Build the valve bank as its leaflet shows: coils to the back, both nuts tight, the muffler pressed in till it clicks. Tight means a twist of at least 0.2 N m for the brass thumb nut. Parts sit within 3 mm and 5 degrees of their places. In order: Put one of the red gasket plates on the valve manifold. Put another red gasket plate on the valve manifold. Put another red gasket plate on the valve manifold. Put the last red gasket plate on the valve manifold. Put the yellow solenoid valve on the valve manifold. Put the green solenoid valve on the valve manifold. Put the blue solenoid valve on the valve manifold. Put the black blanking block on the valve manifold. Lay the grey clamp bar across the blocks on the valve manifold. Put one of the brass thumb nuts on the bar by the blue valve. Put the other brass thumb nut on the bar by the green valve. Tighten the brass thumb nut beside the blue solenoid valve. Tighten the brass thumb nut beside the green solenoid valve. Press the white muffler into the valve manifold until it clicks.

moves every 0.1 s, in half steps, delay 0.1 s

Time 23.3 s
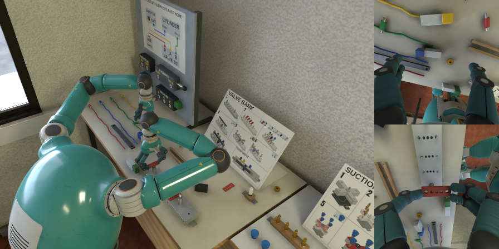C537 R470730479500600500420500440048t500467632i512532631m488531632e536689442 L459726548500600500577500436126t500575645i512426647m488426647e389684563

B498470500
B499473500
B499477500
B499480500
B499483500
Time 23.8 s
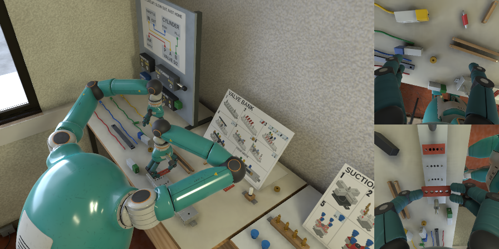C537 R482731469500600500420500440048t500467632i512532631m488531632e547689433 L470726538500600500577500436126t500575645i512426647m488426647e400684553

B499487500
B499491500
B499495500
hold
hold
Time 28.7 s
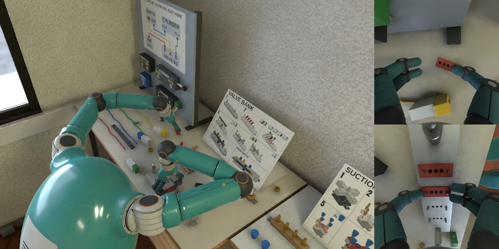C537 R486750464502600501420502440048t500466631i512531630m488531630e551701429 L490751577529587540553520418053t500535633i512465634m488465634e398699553

L500512500
L500508500
L498506496
L495504489
L490502485t500501500
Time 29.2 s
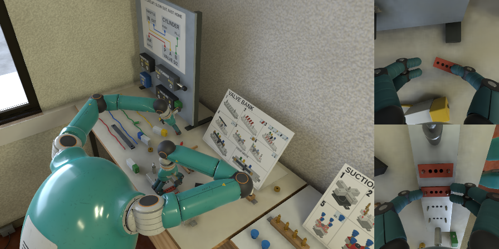C537 R486750464502600501420502440048t500466631i512531630m488531630e551701429 L490753576529587540554520418053t500535633i512465634m488465634e398700553

L489502483
L489502483
L491500482
L493500486t500502501
L496500493
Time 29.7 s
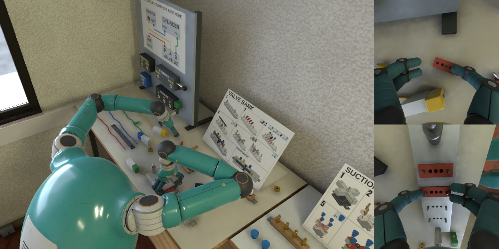C537 R486750464502600501420502440048t500466631i512531630m488531630e551701429 L487753572529587540554520418053t500535633i512465634m488465634e395700553

L499498498
L500492500
L501484502t500501501
L501480502
L502484499497502504500t500499500
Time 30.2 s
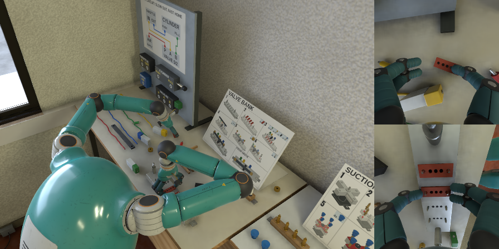C537 R486750464502600501420502440048t500466631i512531630m488531630e551701429 L487751571529587540553520418055t500537634i512465634m488465634e395698553

L503492496493504508500
L507498496486510516500
L509500496477514525500
L512498492470518530500
L511498490469518528500
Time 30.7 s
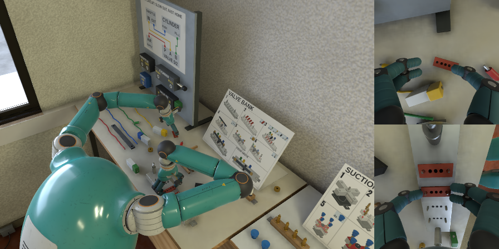C537 R486750464502600501420502440048t500466631i512531630m488531630e551701429 L488750570519595525544515411054t500536634i512465634m488465634e404697552

L510498493474518524500
L506500495478514520500
L506500495483510515500
L504500496487508511500
L501500497492506506500
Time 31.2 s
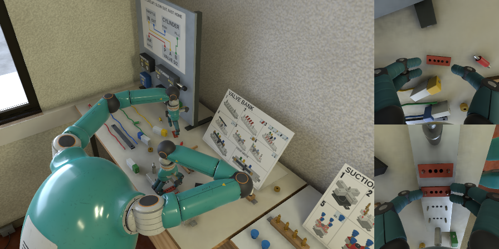C537 R486750464502600501420502440048t500466631i512531630m488531630e551701429 L490749567502600503529502404054t500536634i512465634m488465634e417697548

hold
hold
hold
L502510499
L502520499
L500528500
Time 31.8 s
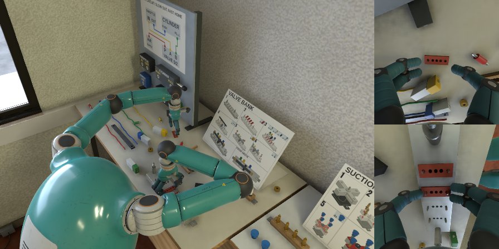C537 R486750464502600501420502440048t500466631i512531630m488531630e551701429 L490751567500600500527500404054t500536634i512465634m488465634e418698547

L500528500
L499524498
L499516498
L498508501
hold
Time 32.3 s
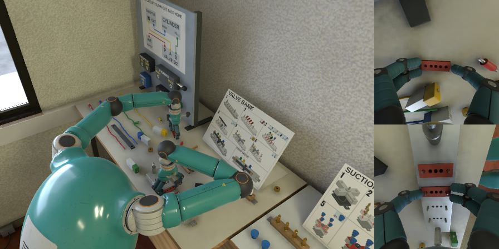C537 R486750464502600501420502440048t500466631i512531630m488531630e551701429 L490756567500600500527500404053t500536633i512465634m488465634e417700548

hold
R500500500t500502500i500498499m500499500 Lt500495496i500505496m500505496
R500498500t500500501i500499500m500499500 L500500500
R500496500t500499501i500502501m500502501 Lt500496497i500505497m500505497
R500492500t500497504i500503504m500503503 L500498500t500502502i500500501m500500501
R502480499t500496505i500506507m500506507 Lt500499501i500501500m500501500
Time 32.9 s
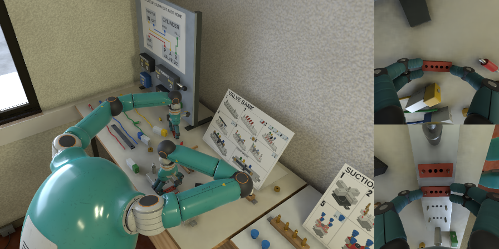C537 R486749463502600501420502439049t500466632i512532631m488532631e551700429 L490756567500600500527500404047t500533630i512469631m488469631e417700548

R510468502i500505506 L500496500t500497501i500502500m500502500
R538468508m500503504 L500480500t500496499i500503498m500503498
R566474512t500499501 L501458497
R592488515t500500499 L497430481500502500500
R607500518t500500499 L494414461498508501500
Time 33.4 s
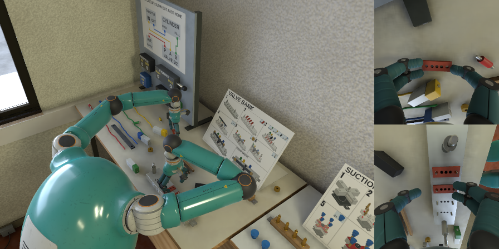C537 R496742465501600501420502439059t500462638i512538638m488537638e555697418 L490750566500600500527500404047t500533632i512469631m488469631e417696548

R612506518500498500500 L490426429498522501500
R612508518498498501500 L484450401500536500500
R610508519 L480474387500546500500
R611508521 L479486381498552501500
R608510520 L479492381496556502500e496490500
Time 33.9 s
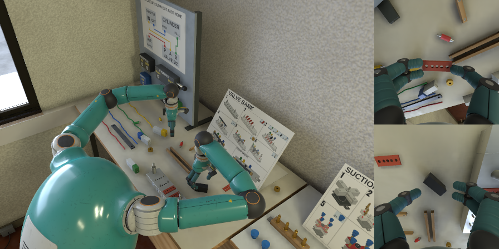C537 R526744471500600500421500439059t500462637i512538638m488537638e557698403 L486735543501600501498501400047t500533632i512469631m488469631e412690549

R603510518500498500500 L480492378498558501500
R588510515e500498496 L480492378498560501500
R571510512 L479492376498560501500
R545512509 L478492379496558502500
R522516505 L480494378498556501500
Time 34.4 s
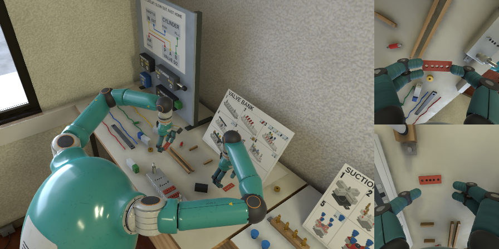C537 R549747476499600500421499438059t500462637i512538638m488537638e557699402 L480733510501600501446501416047t500533632i512469631m488469631e417688547

R508510503 L482500382498548501500
L481510389498540501500
L484532414498528501500
L490550445498514501500
L496550473498506501500e513522496
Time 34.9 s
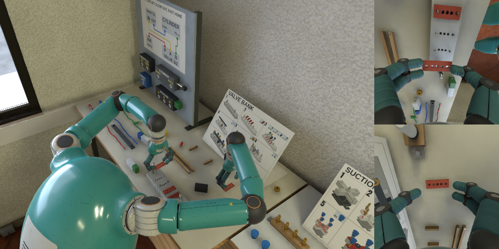C537 R551748476500600500421500438059t500462637i512538638m488537638e557699402 L475737482500600501419501441047t500533632i512469631m488469631e430691540

L498536492
R500500500 L499518498
hold
hold
L501500502
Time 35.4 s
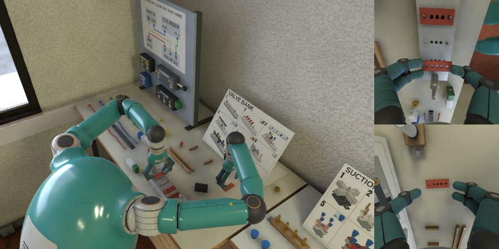C537 R551748476500600500421500438059t500462637i512538638m488537638e557699402 L475744480500600500418500442047t500533632i512469631m488469631e430693540

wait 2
Rt500502498i500499500 L502502499
Rt500503500i500497500m500497500 L504506500
Rt500501499i500497497m500497497 L507510501
Rt500500501i500499500m500499500 L504510500
Rt500502500i500498500m500498500 L500510500
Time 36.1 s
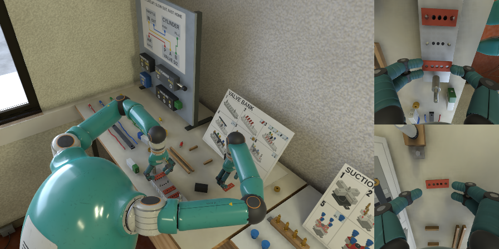C537 R551748476500600500421500438054t500464636i512535636m488535636e557699402 L476745480500600500419500442047t500533632i512469631m488469631e431694540

Rt500500498i500500498m500500498 L500510500
Rt500501500i500499499m500499499 L500512500
Rt500502500i500498499m500498499 L500512500
Rt500500499i500501499m500501499 L500512500t500495497i500502500m500502500
Rt500500499i500500499m500500499 L500510500
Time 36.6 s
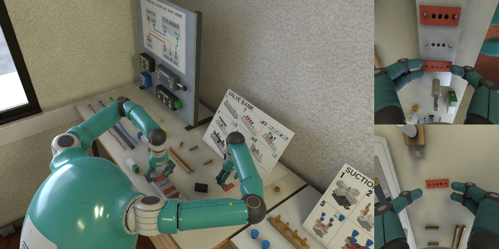C537 R551748476500600500421500438051t500466635i512534635m488534635e557699402 L476748480500600500419500442048t500534632i512469631m488469631e431696540

Rt500502498i500498499m500498499 L500510500
Rt500499499i500501499m500501499
Ri500501500
L500500500
hold
hold
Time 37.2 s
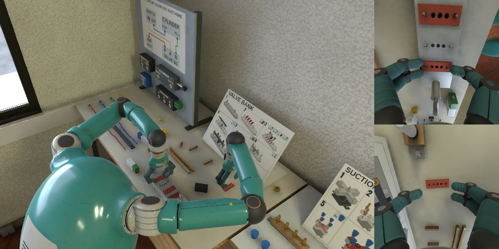C537 R551748476500600500421500438053t500465633i512535634m488535634e557699402 L476749480500600500419500442048t500533630i512468631m488468631e431696540

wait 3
R500512500
R499526498500498500500
R497534499
R500534500500498500500
R500528500
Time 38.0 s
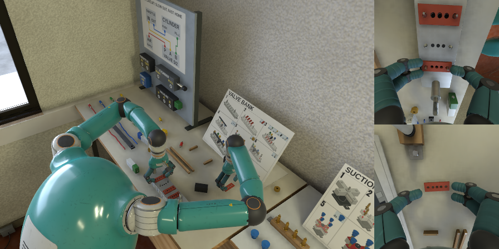C537 R551754476500600500422500437053t500465633i512535635m488535634e557702401 L476749480500600500419500442048t500533630i512468631m488468631e431696540

R500520500
R500510500
hold
hold
Rt500505496i500495496m500495496 Lt500498500i500501500m500501500
Lt500500501i500501500m500501500
